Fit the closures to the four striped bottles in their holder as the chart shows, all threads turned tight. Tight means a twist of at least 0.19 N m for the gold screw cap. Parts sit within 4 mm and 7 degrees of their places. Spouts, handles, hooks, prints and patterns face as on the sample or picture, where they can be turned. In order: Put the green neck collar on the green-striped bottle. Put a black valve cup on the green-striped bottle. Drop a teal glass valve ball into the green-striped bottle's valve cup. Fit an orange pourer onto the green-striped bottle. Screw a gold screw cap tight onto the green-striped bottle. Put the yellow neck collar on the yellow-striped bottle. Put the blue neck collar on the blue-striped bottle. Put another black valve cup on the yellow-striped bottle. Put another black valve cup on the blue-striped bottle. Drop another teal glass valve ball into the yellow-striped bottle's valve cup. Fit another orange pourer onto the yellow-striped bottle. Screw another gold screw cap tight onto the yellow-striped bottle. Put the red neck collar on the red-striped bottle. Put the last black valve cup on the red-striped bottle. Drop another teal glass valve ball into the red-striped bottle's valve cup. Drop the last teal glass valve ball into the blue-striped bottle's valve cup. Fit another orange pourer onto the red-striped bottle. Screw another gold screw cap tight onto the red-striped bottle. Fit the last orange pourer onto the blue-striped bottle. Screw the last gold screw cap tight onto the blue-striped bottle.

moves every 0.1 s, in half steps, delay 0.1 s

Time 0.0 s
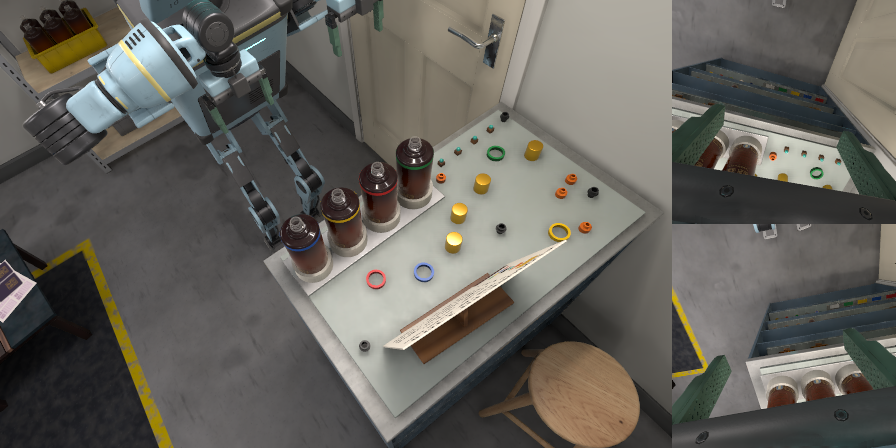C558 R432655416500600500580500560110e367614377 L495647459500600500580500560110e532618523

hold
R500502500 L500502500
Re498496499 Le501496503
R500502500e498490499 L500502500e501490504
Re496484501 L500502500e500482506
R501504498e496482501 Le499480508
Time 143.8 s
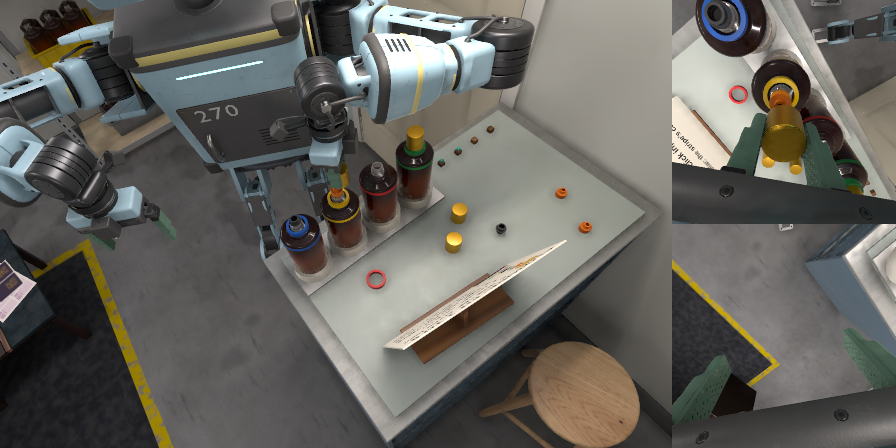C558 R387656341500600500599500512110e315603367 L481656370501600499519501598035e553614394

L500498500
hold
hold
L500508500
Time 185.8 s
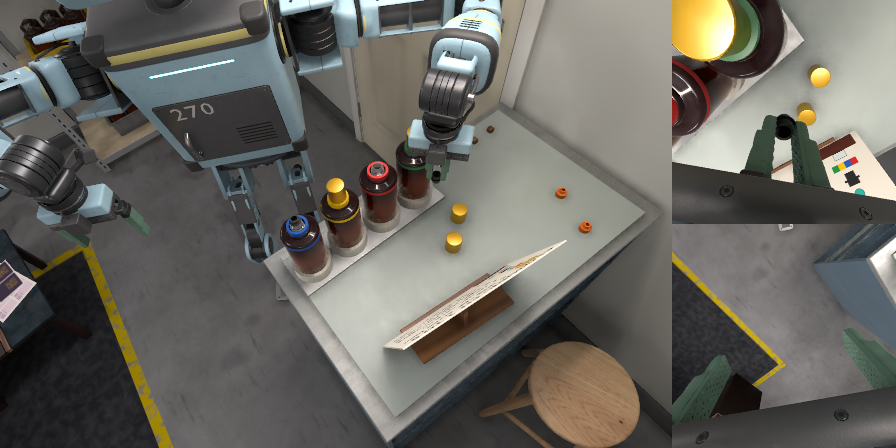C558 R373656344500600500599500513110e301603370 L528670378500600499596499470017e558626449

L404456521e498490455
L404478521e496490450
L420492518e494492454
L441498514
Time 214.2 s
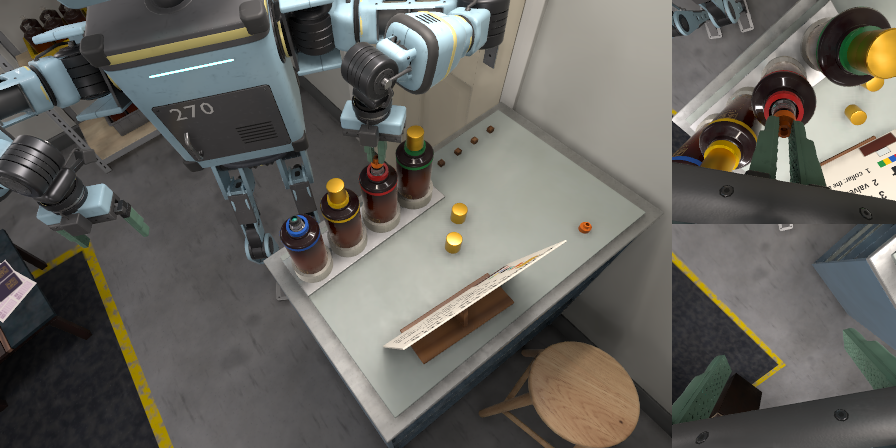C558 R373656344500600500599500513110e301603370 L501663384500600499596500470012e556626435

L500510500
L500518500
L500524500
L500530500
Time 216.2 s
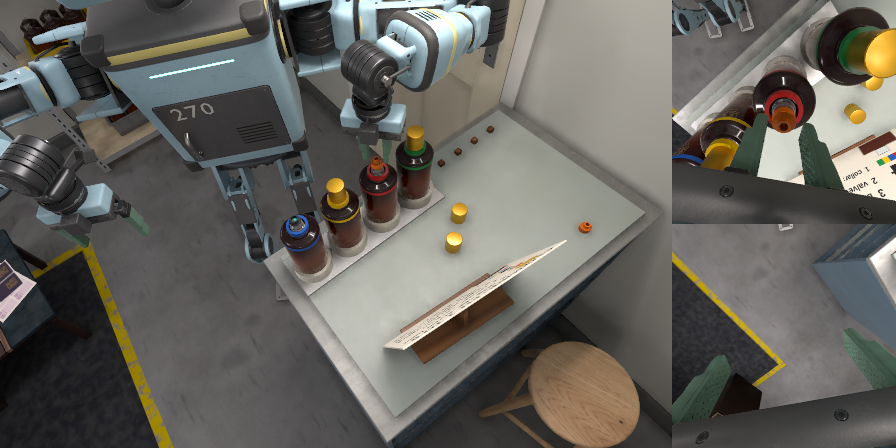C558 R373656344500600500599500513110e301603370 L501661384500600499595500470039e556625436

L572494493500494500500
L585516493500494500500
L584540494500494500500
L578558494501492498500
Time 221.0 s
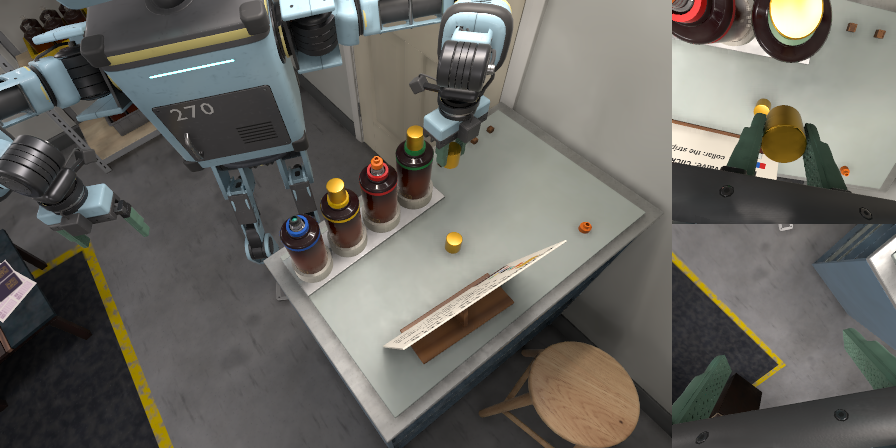C558 R373656344500600500599500513110e301603370 L534662381500600499582500557035e557624454

L401480507499464502500e501498452
L403484507499466502500e498492449
L402482509499464502500
L419486509500472500500
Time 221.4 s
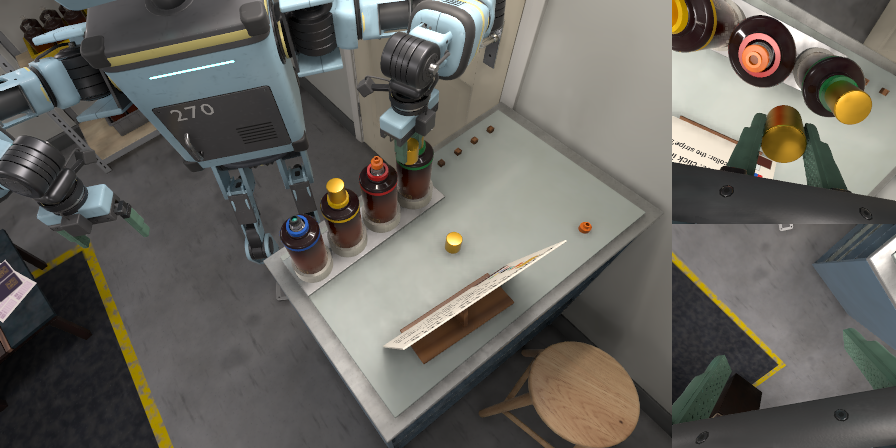C558 R373656344500600501599500513110e301603369 L514658383500600499565500576035e557624443

L444494504501474503500
L470498502501444503500
L489500501500410500500
L500500500500398500500
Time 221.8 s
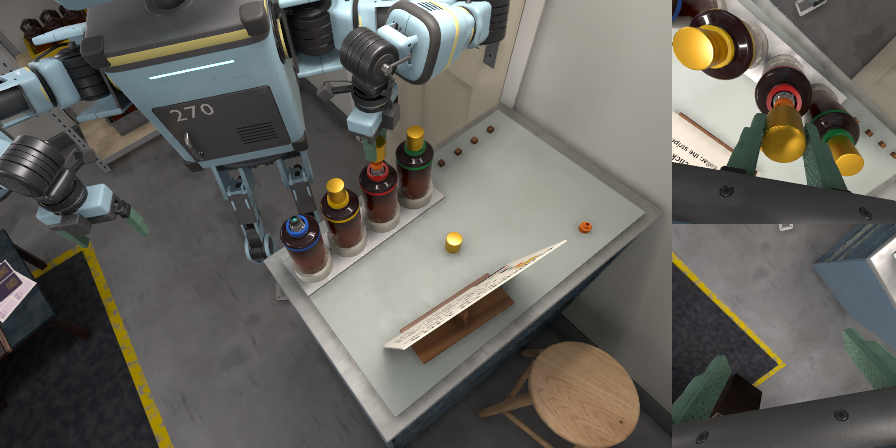C558 R373656344500600500599500513110e301603369 L501656384500600499548501588035e556623434

L500500500500406500500
L500500500500442500500
hold
hold
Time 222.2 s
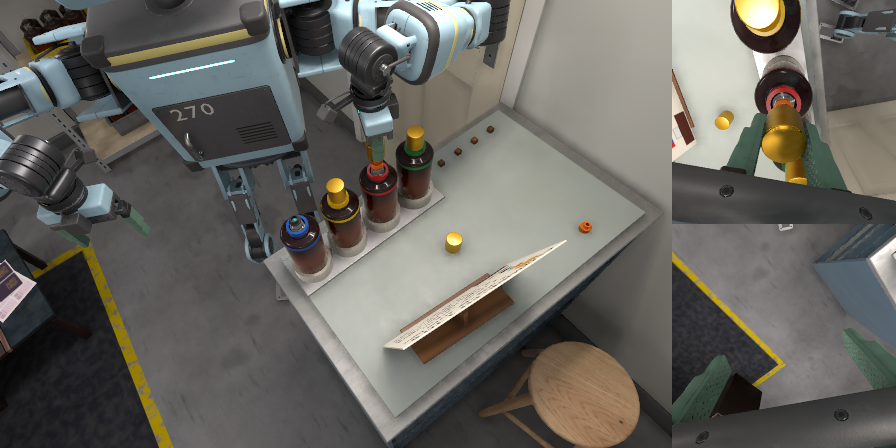C558 R373656344500600500599500513110e301603369 L500656384500600499479501598035e556623433

hold
L500508500
L500516500
L500526500
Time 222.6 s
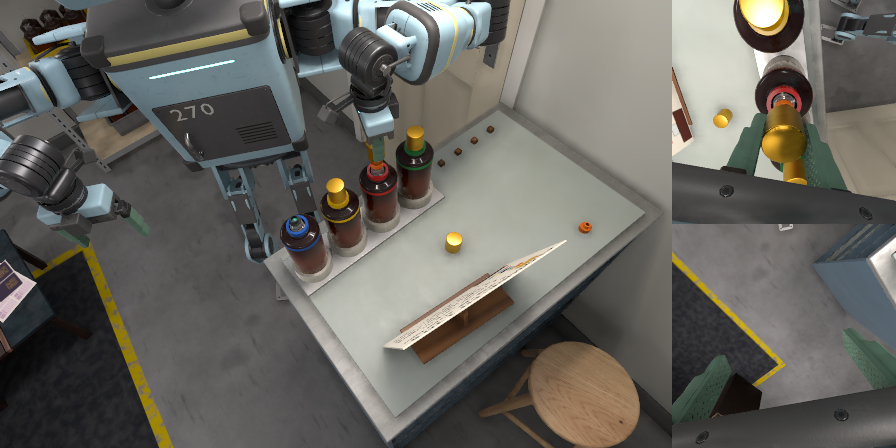C558 R373656344500600500599500513110e301603370 L500657384500600499479501598035e556624434

L501532498
L500530500
L500524500
L500520500
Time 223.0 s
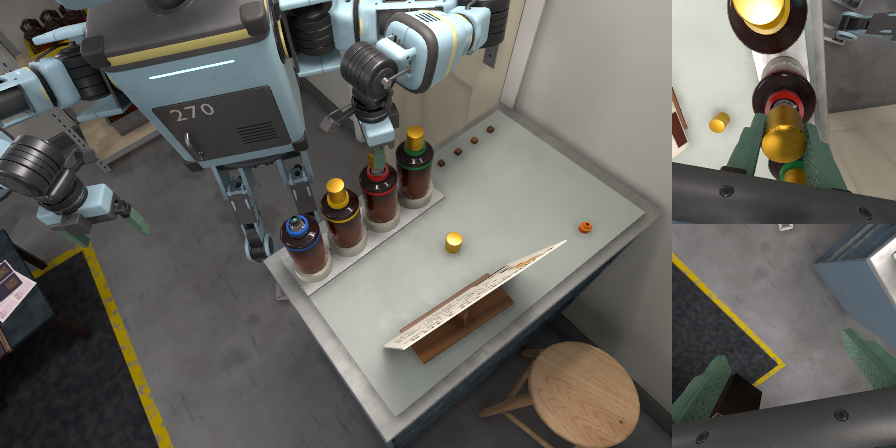C558 R373656344500600500599500513110e301603369 L500662384500600500479500598035e556625435

L500516500
hold
hold
hold
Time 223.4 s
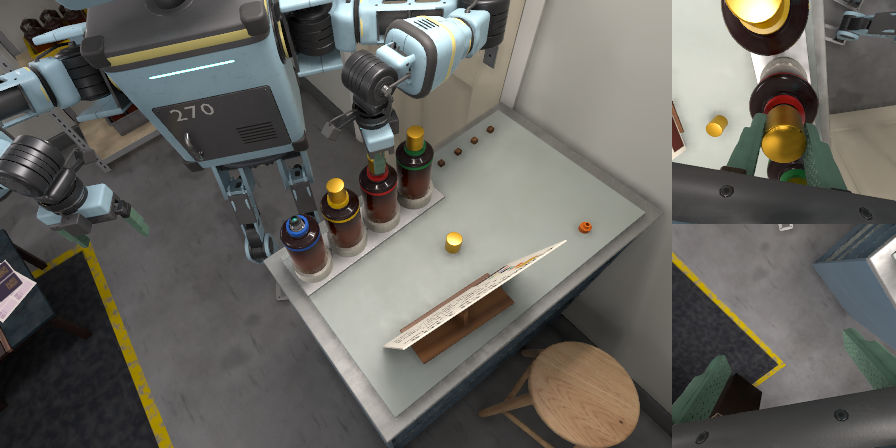C558 R373656344500600500599500513110e301603369 L500666384500600500479500598035e557626436

L500504500500514500500
L500506500500534500500
L502508501500568500500
L503508499500598500500
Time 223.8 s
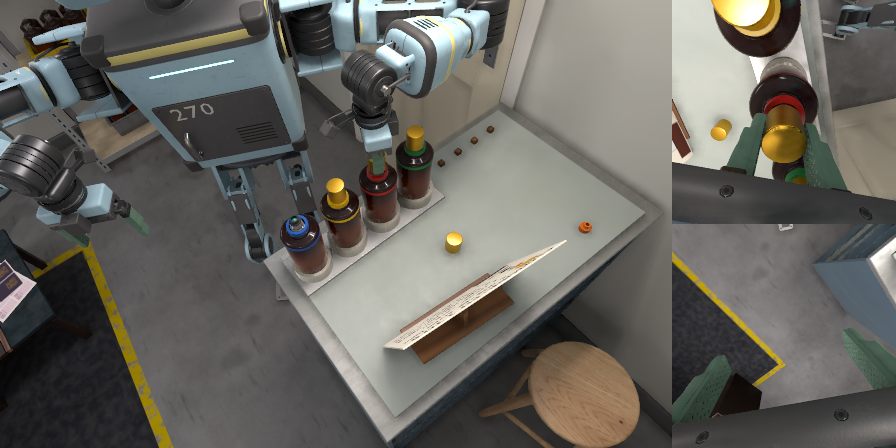C558 R373656344500600500599500513110e301603370 L500666384500600499490501600035e556626436

L503508499500610500500e499498502
L503508499500612500500e499498502
L500508500500612500500e501500503
L500508500500614500500e501502503
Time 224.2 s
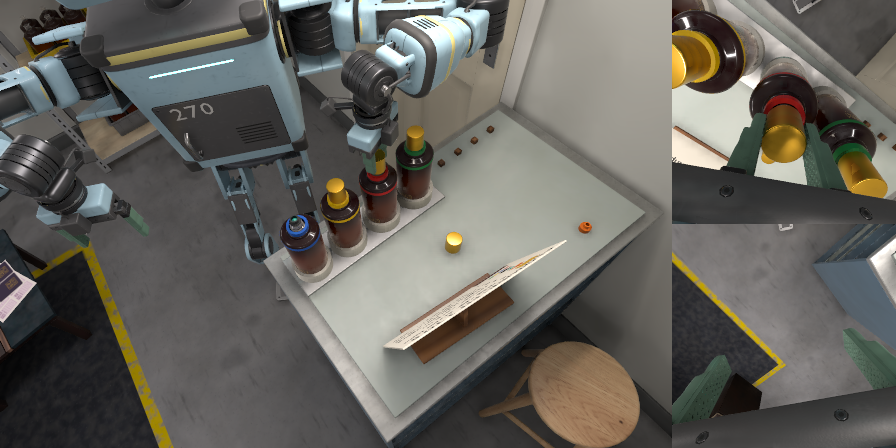C558 R373656344500600500599500513110e301603370 L500666384500600499562500579035e556626436

L501508498500616500500e501502503
L501508498500614500500
L501508498500612500500
L501508498500612500500
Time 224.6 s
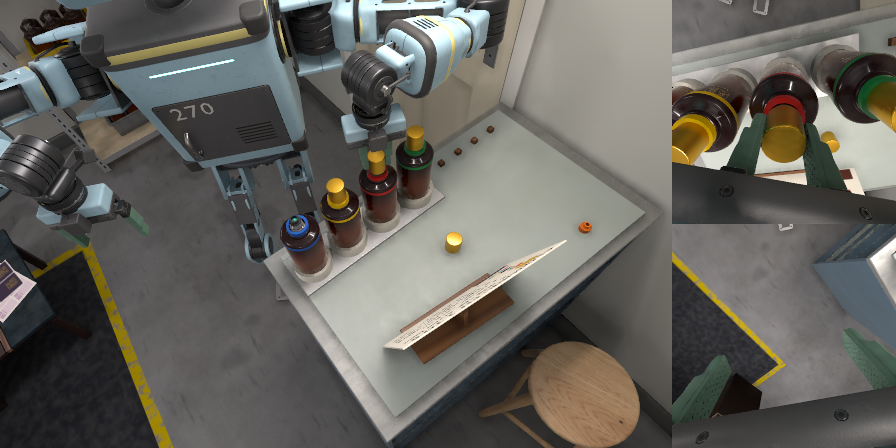C558 R373656344500600500599500513110e301603370 L500666384500600499600500507035e557626436

L500508500500614500500
L500508500500614500500
L500508500500614500500
L500508500500612500500
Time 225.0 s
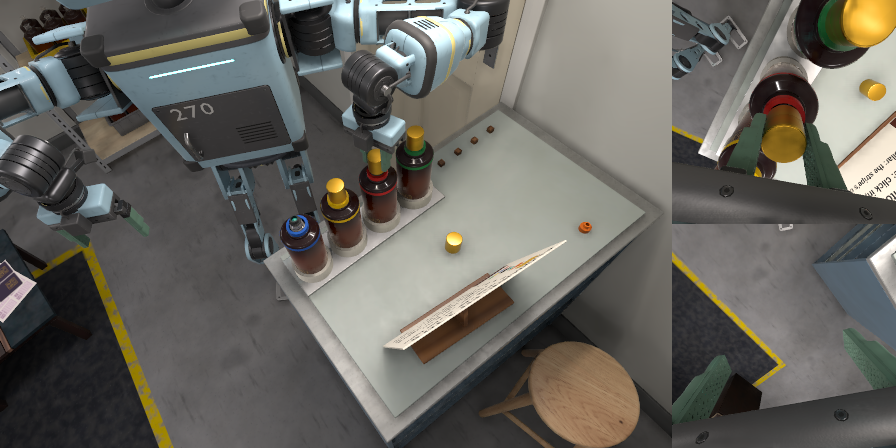C558 R373656344500600500599500513110e301603370 L500666384500600499579499439035e557627436

L500508500500612500500e499498502
L500508500500614500500e499496502
L500508500500614500500
L500508500500616500500
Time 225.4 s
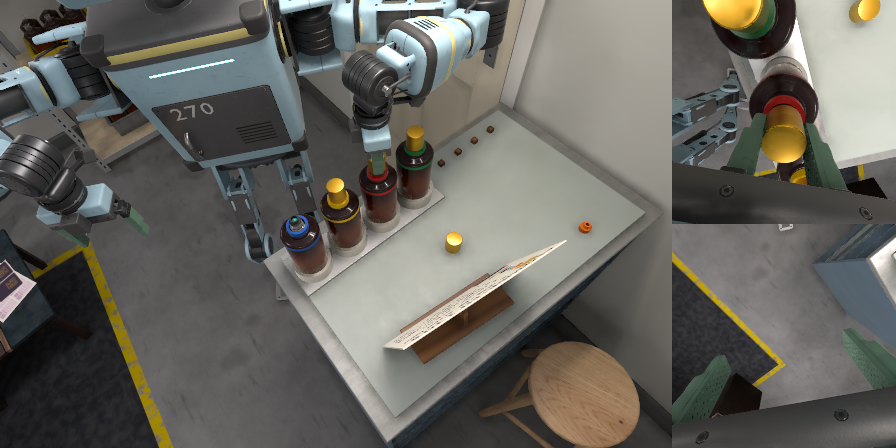C558 R373656344500600500599500513110e301603370 L500666384500600499498499400035e557627436

L500508500500616500500
L500508500500614500500
L500508500500612500500
L500508500500614500500
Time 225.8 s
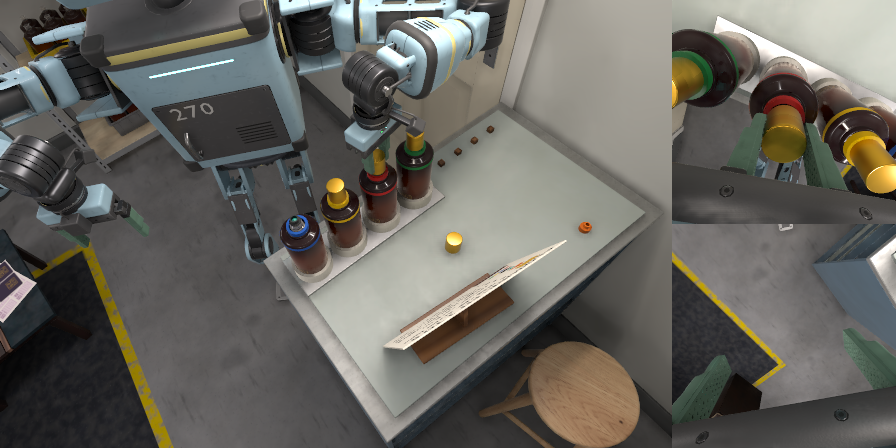C558 R373656344500600500599500513110e301603370 L500666384500600499424499434035e556627436

L500508500500616500500
L500508500500614500500e501498503
L500508500500602500500e501496503
L502508501500586500510
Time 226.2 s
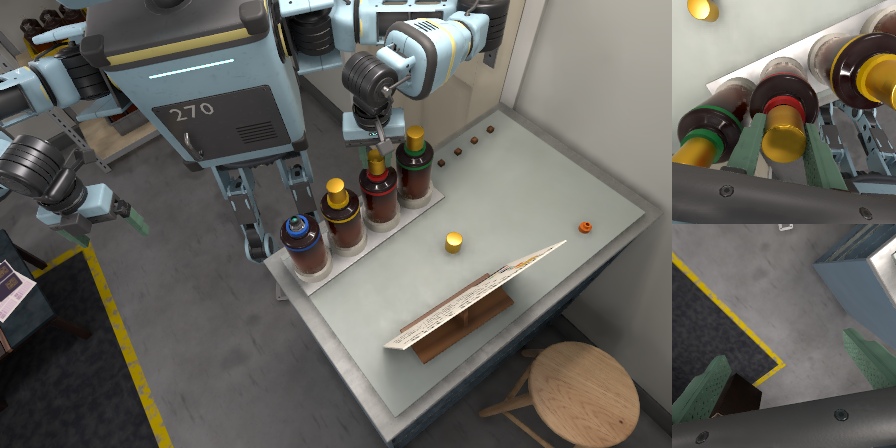C558 R373656344500600500599500513110e301603370 L500667384500600499401500512035e556627436

L502508501500552500500
hold
hold
L498498499500492500500
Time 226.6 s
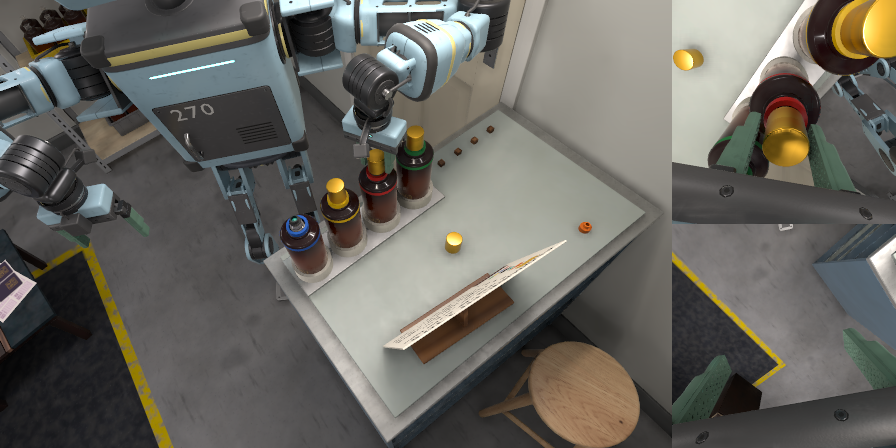C558 R373656344500600500599500513110e301603369 L501668384500600500414500551045e557627436

L498498499500454500500
L500500500500412500500
L502500501500392500500
L500500500500388500500
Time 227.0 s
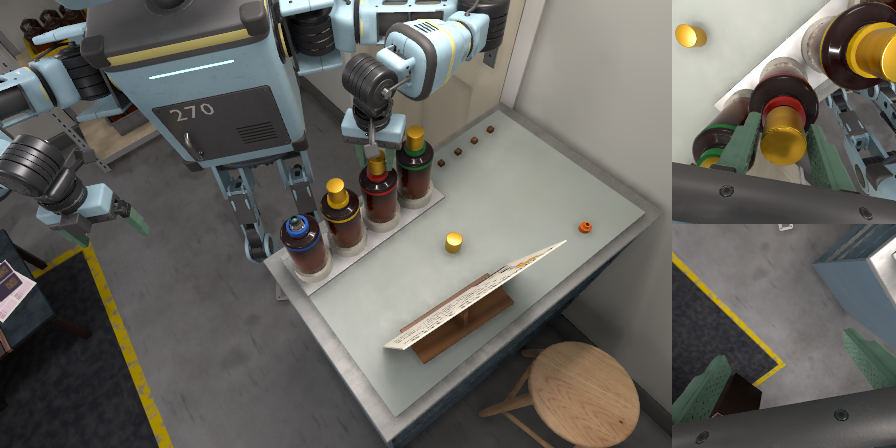C558 R373656344500600500599500513110e301603370 L500667384500600499402500520045e557628436

L500500500500390500500
L500500500500388500500
L500500500500388500500e498494499
L500500500500388500500
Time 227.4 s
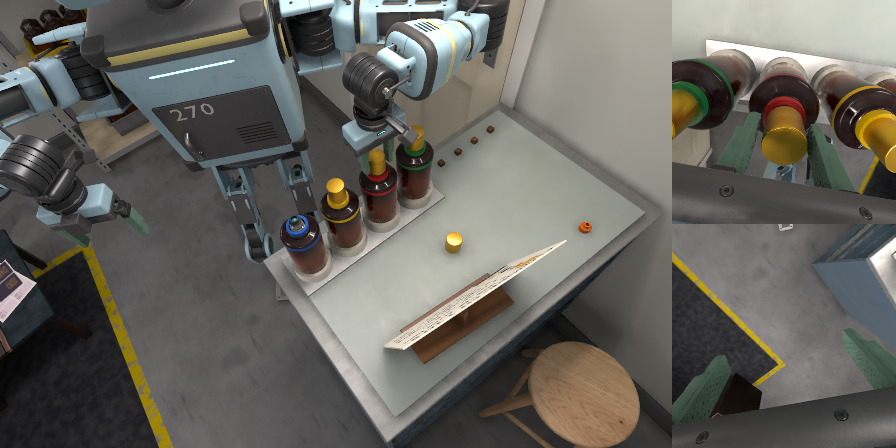C558 R373656344500600500599500513110e301603370 L500667384500600499419499441045e557628436

L500500500500388500500
L500502500502388501500
L500500500502388501500
L500498500500390500500
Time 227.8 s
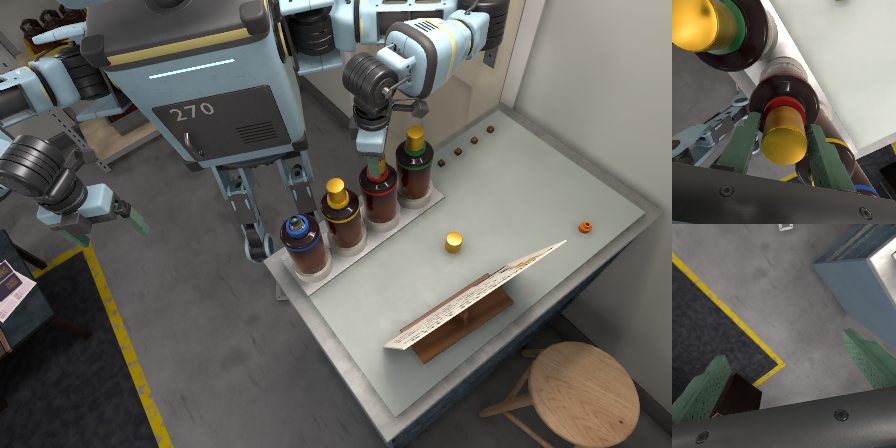C558 R373656344500600500599500513110e301603370 L500667384500600499491499400045e557627436

L500498500501390498500e502492501
L500500500501388498500
L500500500500386500500
L500500500500388500500
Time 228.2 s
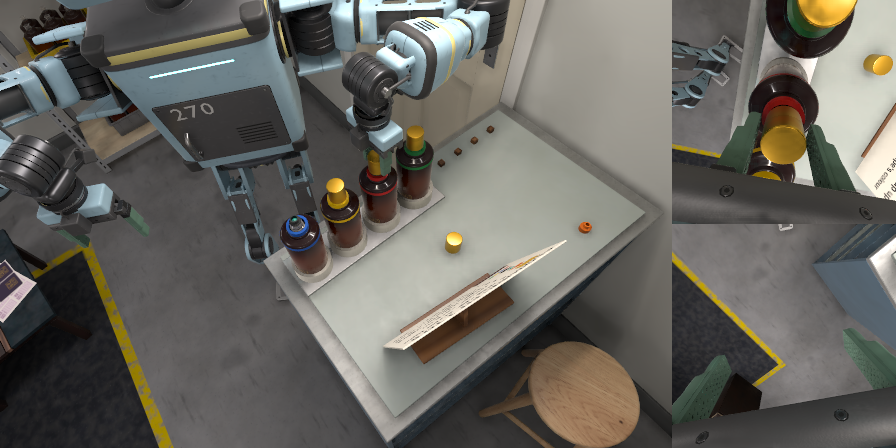C558 R373656344500600500599500513110e301603370 L500667384500600499567499426045e556626436

L500500500500390500500
L500500500500388500500
L500500500500388500500
L500500500500386500500
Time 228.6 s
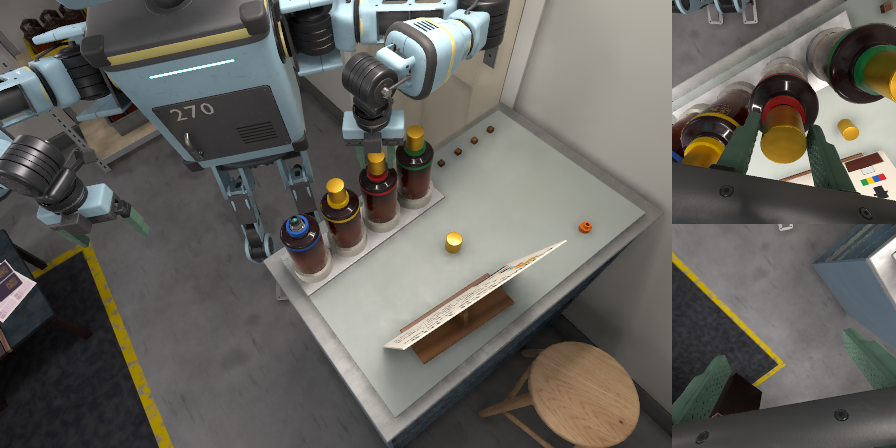C558 R373656344500600500599500513110e301603370 L500667384500600499599500489045e557627436

L500500500500388500500
L500498500500388500500
L500498500500386500500e501492503
L500500500500388500500
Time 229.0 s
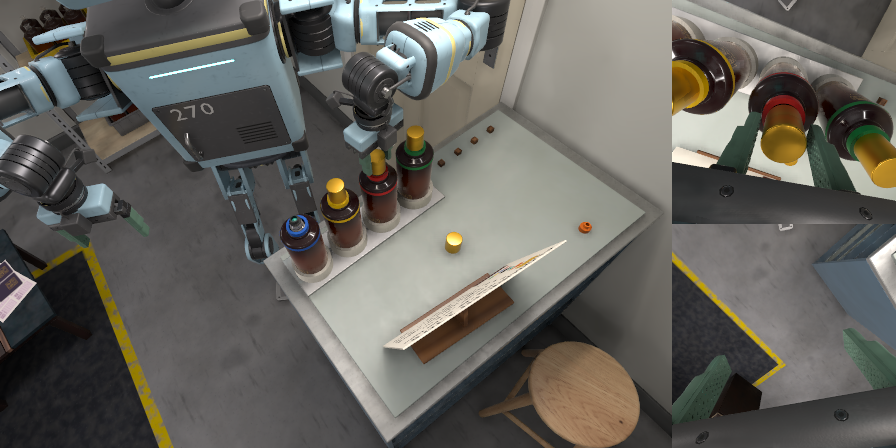C558 R373656344500600500599500513110e301603370 L500667384500600500567500574045e556627436

L500500500500388500500
L500500500500394500500
L500500500500428500500
L500500500500466500500
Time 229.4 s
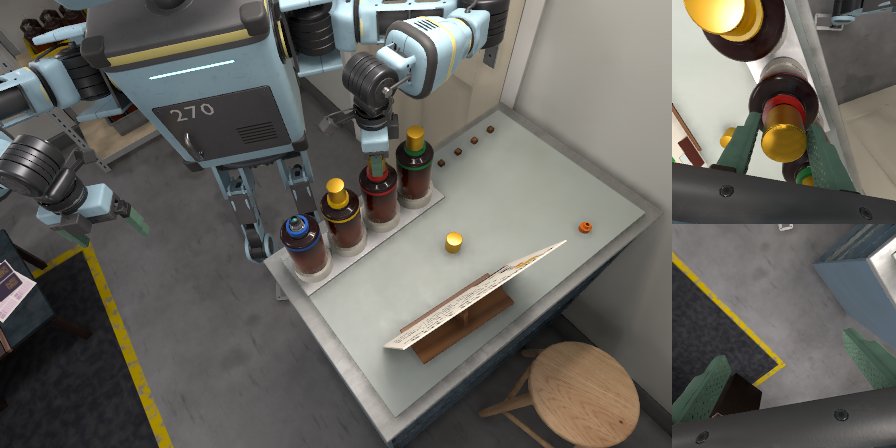C558 R373656344500600500599500513110e301603369 L500667384500600500492500600045e557626436

L500500500500488500500
hold
hold
L500500500498500499460
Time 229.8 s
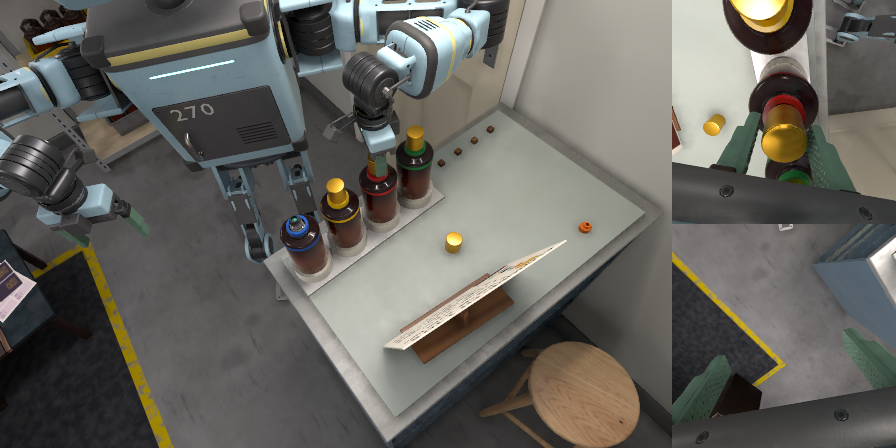C558 R373656344500600500599500513110e301603369 L501667384500600500476500597045e557626436

L500500500500500500460
L498500499500500500460
L498500499500500500490
L500500500500500500490
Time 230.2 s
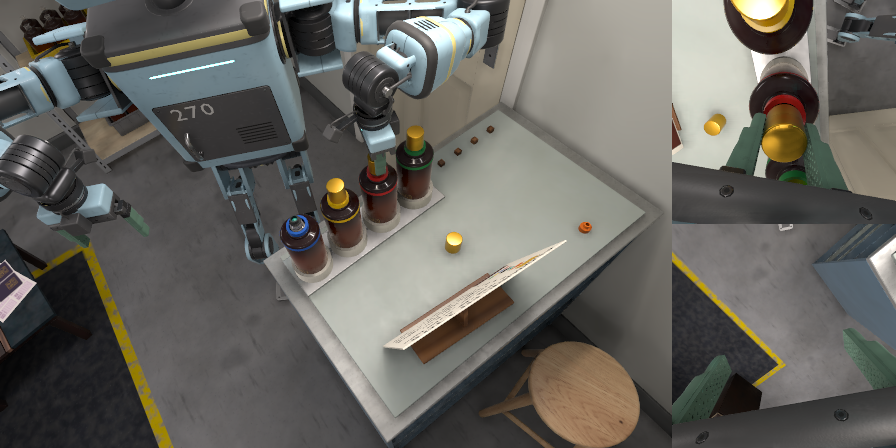C558 R373656344500600500599500513110e301603369 L501667384500600499476501597036e557626436

L500500500500500500490
hold
hold
hold
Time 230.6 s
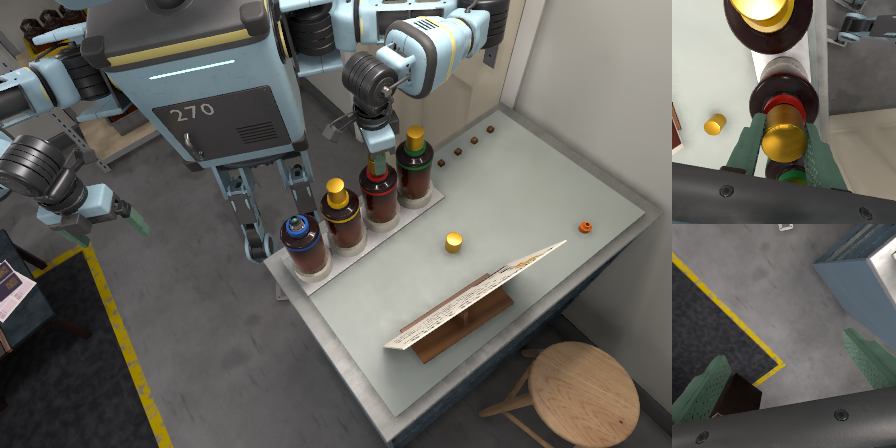C558 R373656344500600500599500513110e301603369 L501667384500600499476501597036e557626436

hold
L500502500500516500500
L500506500500536500500
L500506500500568500500
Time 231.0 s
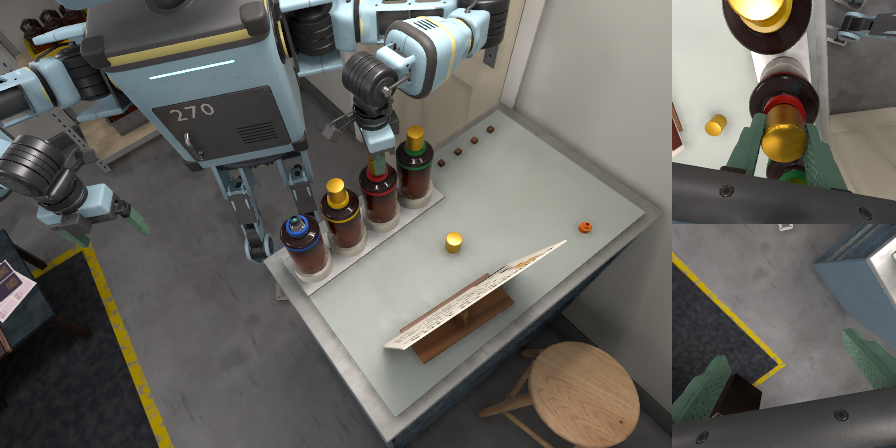C558 R373656344500600500599500513110e301603369 L501667384500600499480501598036e557626436

L500506500500596500500
L500506500500610500500
L500506500500612500500e498500499
L500506500500614500500
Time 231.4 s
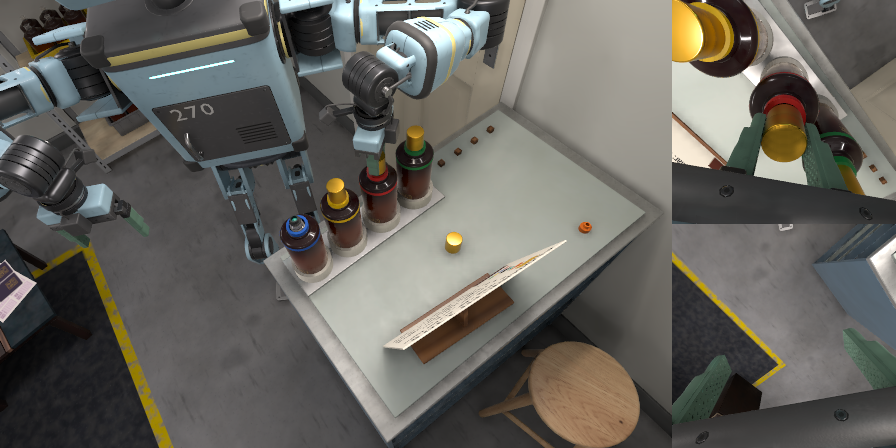C558 R373656344500600500599500513110e301603369 L501667384500600499542501591036e557627436

L500506500500616500500
L500506500500614500500
L499506502500614500500
L499506502500614500500e498496499
